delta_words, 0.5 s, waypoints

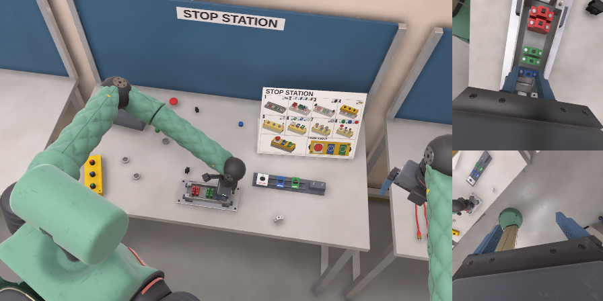R 441 875 423, 0 100 0, 80 0 -59, 110. L -6 1486 761, -26 96 4, 14 0 99, 35. Base. Camera 1525, 1 84 54, 100 -2 0

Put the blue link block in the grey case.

R right 1 away 1 tipaway 0 L right 1 down 2 away 1 tipaway 0 open 15 B500500500
